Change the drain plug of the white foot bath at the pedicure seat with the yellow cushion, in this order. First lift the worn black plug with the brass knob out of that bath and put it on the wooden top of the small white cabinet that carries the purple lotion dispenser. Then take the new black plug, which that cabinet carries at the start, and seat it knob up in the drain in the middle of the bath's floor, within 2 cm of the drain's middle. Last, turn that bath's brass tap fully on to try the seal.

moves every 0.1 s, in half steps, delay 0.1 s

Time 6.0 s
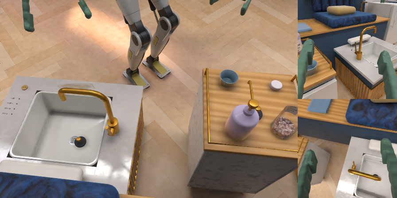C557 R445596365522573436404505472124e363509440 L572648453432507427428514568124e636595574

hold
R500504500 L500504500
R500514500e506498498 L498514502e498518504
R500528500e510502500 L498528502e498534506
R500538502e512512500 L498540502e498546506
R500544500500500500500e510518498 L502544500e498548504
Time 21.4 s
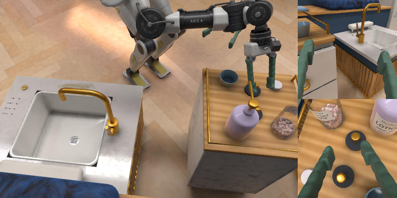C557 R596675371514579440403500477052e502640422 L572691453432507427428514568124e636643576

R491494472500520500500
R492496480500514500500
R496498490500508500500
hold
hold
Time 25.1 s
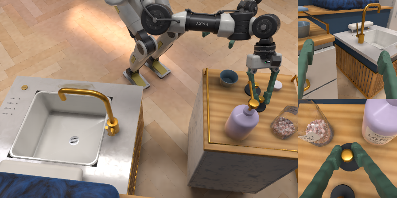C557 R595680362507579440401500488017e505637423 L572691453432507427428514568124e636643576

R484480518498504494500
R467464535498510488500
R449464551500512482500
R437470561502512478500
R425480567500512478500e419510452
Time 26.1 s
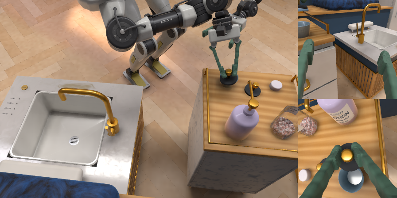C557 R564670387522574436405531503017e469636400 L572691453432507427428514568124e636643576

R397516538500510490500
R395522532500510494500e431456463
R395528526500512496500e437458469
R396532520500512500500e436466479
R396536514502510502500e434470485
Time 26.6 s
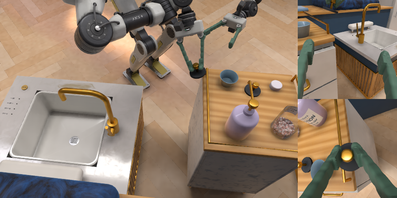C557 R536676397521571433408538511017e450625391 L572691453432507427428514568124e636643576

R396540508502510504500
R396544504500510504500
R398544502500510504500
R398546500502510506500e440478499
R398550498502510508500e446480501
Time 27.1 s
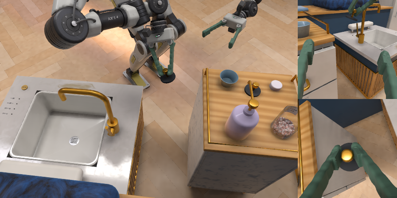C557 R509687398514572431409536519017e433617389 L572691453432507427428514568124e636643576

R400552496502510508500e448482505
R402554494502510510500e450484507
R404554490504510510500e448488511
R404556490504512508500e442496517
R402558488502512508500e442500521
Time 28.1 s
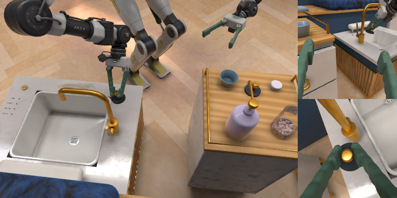C557 R457718393489574434410521538017e410613395 L572691453432507427428514568124e636643576

R412566484506512508500
R412570486506514508500
R414570484506514506500
R418570482506514506500
R422572483506514506500
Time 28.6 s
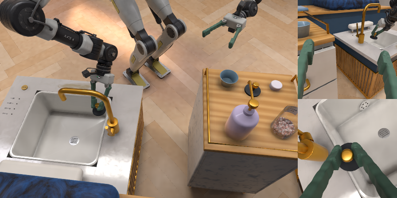C557 R433737389475575439414512550017e400619403 L572691453432507427428514568124e636643576

R424576483506514504500
R424578483506514504500
R428578483508516504500
R430580485508516504500
R432584485506516502500
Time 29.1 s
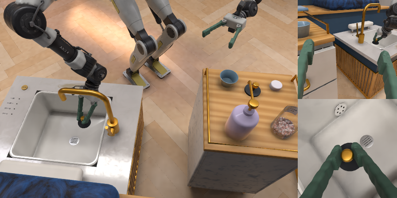C557 R413759384464577448422505562017e400629410 L572691453432507427428514568124e636643576

R438586483506516502500
R444586483506514502500
R454578487506512502500
R466568489504510500500
R478556490502508500500
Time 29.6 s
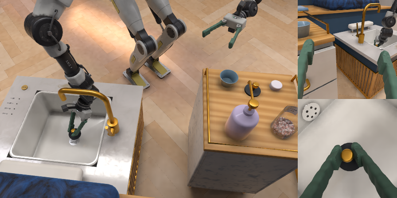C557 R397781380456579457430500572017e410645417 L572691453432507427428514568124e636643576

R486544494500504500500
R492534494500502500500
R494528496500502500535
R498518498
hold
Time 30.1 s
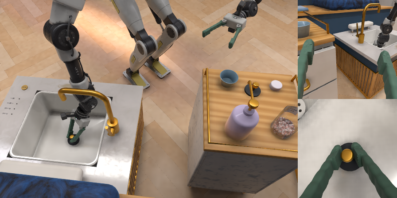C557 R394792378454579459433500575017e418654423 L572691453432507427428514568124e636643576

hold
hold
hold
hold
hold
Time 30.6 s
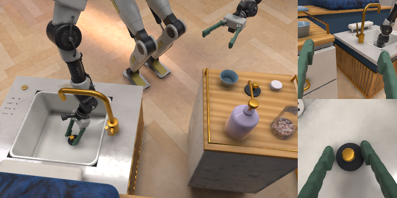C557 R394792378454579459433500574052e418654423 L572691453432507427428514568124e636643576

R510478508502500498500
R518456518504500498460
R522440524506498496460
R529434535510496494460
R533426537510498494460e447428467
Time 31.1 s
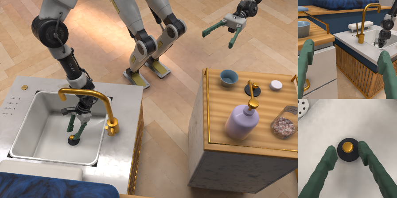C557 R399781384457582462432498573029e406641416 L572691453432507427428514568124e636643576

R541422543512498492471e453428471
R547418547514496490500e452428477
R549416551514496490500e456432481
R553416551516498490500
R557418549516498490500
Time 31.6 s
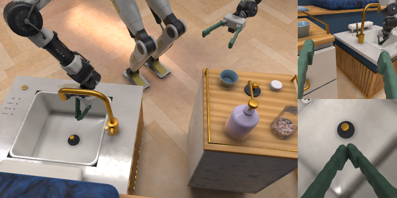C557 R412759396466590471429496571000e394623410 L572691453432507427428514568124e636643576

R559420547516496490500
R563422545516496492500
R567426543518496492500
R575430539518496494500
R579434536518494496500
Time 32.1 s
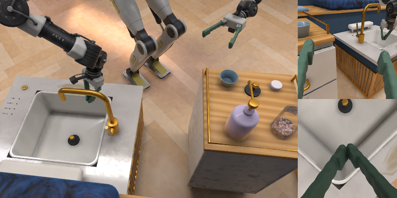C557 R430738408475595483426492567000e392616407 L572691453432507427428514568124e636643576

R587440528516494498500e557520469
R588448518516494500500
R574464507512494504500
R556478501510496504500e571508463
R548486497508496504500e571486455
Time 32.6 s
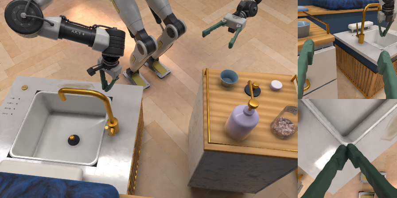C557 R450726413476597494422485561000e408620399 L572691453432507427428514568124e636643576

R546484493506496504500e569480457
R556486489508494506500e581482460
R572486477512492508500e601478458
R585486464514490508500e613470458
R585492448514490510500e619462462
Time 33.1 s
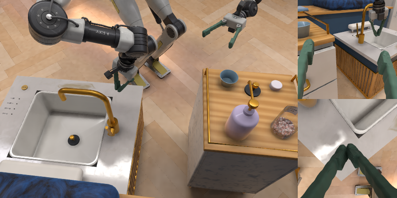C557 R467722407471596500419476554000e431613388 L572691453432507427428514568124e636643576

R575496429514488510500e617454470
R560496413514488510500e602448480
R542498403512488506500e588450488
R522498394512488504500e572452491
R504496392512488502500
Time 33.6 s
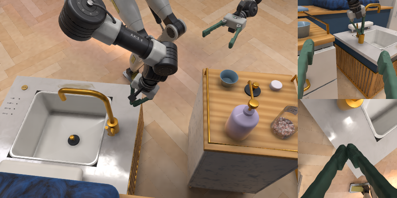C557 R481722383463592509417463541000e458601382 L572691453432507427428514568124e636643576

R488496392512490500500
R474500399510492500500
R466504413508492500500
R461506435508492500500
R459508459506494500500
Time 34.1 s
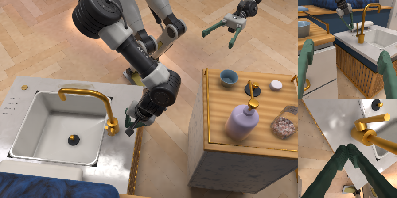C557 R474722359462591516414459530000e465602383 L572691453432507427428514568124e636643576

R464508479504496500500
R482506492
R496502498
hold
hold
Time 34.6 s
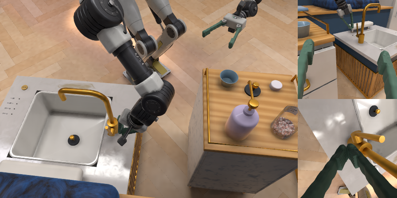C557 R469723356461591517414458528000e465604384 L572691453432507427428514568124e636643576

R478500502
R456500505
R448500505
R452498505
R456498505
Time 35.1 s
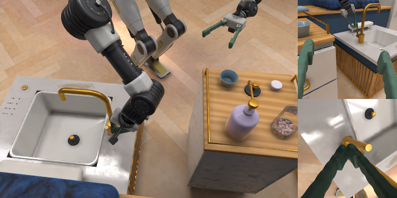C557 R460723357461591517414458528000e455601382 L572691453432507427428514568124e636643576

R460498505
R458500505e470488497
R458502505
R458508505
R460514505
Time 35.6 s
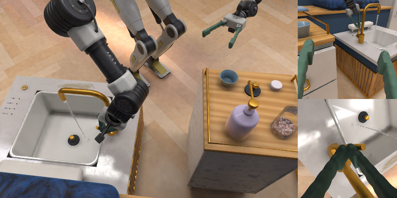C557 R449723359462591517414458528000e446599382 L572691453432507427428514568124e636642576

R462518503
R464520503
R472520503
R478518502
R482518502
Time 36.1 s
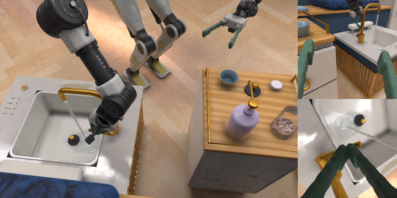C557 R440728359461591517414458528000e441602383 L572691453432507427428514568124e636642576

R486516502
R492510502
hold
hold
hold
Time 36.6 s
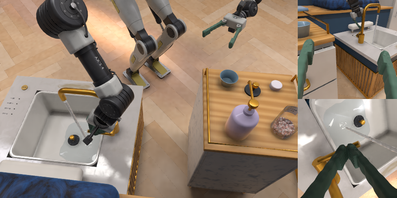C557 R439729360462591517414458528000e441603383 L572691453432507427428514568124e636642576

hold
hold
hold
hold
R502488498
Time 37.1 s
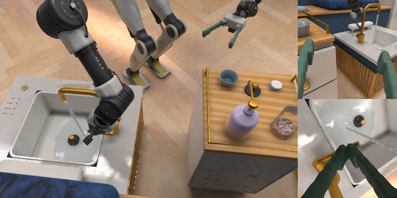C557 R439729360461591517414458528000e441603383 L572691453432507427428514568124e636643576

R516464494
R538438489
R554426487
R568434485
R574450485502500500540
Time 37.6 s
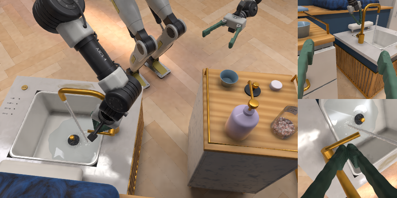C557 R450714357462591517413459528000e443594381 L572691453432507427428514568124e636642576

R570466485502500500540
R562476487500500502540
R548482493500500502540
R534488495500500500540
R516494496500500500540
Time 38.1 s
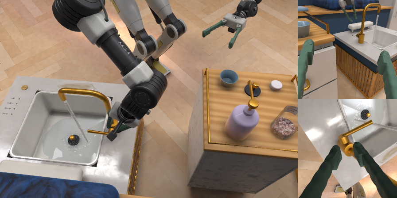C557 R465708354461591517414458528038e456593381 L572691453432507427428514568124e636642576

R506500498500500500532
hold
hold
hold
hold
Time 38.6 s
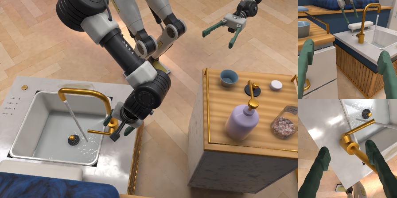C557 R466708353461591517414458528070e457593381 L572691453432507427428514568124e636642576

hold
hold
hold
hold
hold
